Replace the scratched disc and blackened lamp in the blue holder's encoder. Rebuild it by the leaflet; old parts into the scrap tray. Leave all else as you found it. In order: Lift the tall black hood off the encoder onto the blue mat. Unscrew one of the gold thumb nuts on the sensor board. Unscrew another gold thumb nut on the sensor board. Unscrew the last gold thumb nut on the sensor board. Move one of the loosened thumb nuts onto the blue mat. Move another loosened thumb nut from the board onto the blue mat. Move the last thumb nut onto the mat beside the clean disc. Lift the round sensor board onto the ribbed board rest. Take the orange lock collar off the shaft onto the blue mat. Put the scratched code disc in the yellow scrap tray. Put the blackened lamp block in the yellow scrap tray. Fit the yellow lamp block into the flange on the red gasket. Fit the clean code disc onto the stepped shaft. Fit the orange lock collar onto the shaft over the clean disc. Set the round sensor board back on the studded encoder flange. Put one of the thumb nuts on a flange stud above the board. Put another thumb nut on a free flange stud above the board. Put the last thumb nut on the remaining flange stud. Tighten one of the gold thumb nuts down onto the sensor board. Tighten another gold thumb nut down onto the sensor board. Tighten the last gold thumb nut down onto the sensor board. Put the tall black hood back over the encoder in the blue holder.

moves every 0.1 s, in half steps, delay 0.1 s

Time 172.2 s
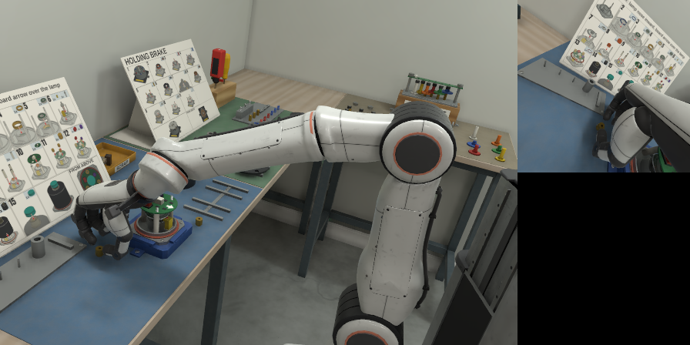C527 R442656447494600503415493552010t524544655i525590657m509562606r486557594l470555584e570558406

Rt500503500i501495500
Rt500502500i500495500
Rt500502500i500495500
Rt500503500i500495500
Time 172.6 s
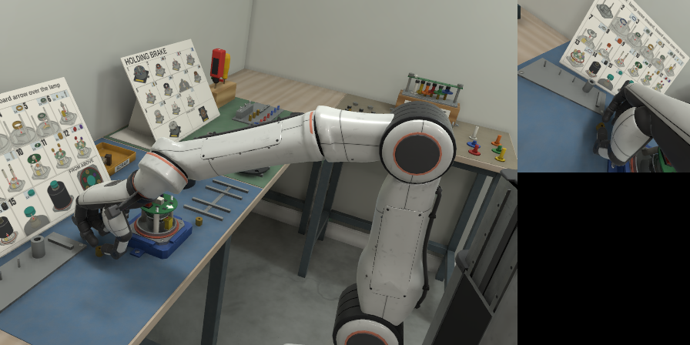C527 R442657447494600503415493552003t525548655i526583657m509562606r486557594l470555584e570558406

Rt500504500i501495500
Rt500499500i501494500
Rt500501499i500497498m500500499r500500499
Rt500504498i500497497m500500496r500500497l500500497
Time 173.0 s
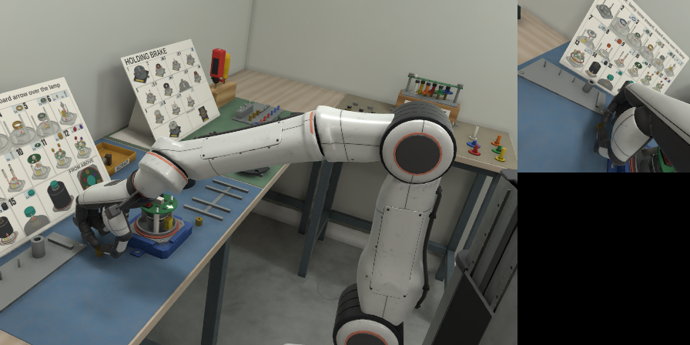C527 R442656447494600503415493552001t524548655i526579658m509561606r486557594l470555584e570558406

Rm500500495r500500496l501500496
Rt501506498i501496499m500500495r500500496
Rm500500496r500501496l501501497
Ri501495498m500501497
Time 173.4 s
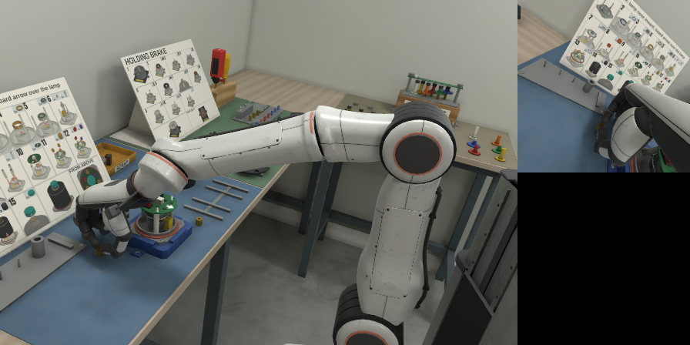C527 R442656447494600503415493552000t524549655i526580657m509562600r486557589l470556581e570558406

R502498501m500501497r499501497l500501498
R502486501
R504468505
R519438526t501507497i501494497m500500498r500501498l500501498
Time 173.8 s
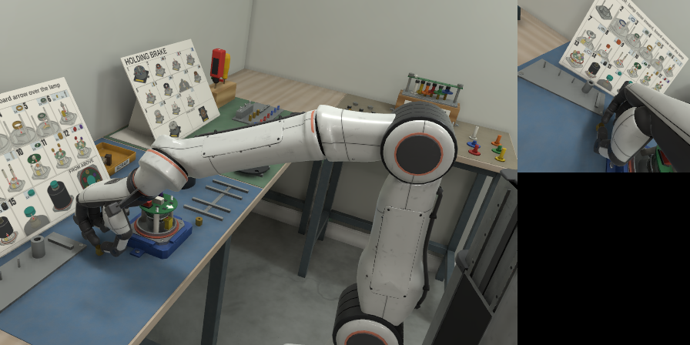C527 R443654447494600503415493552001t524549655i526579657m509563596r486558586l470557578e570558406

R534416547
R541406559t501508497i501493497m500500497r500501497l500501497
R542410561t501509496i501493496m500501496r500501497
R546422566i501492496r500501497l500501497
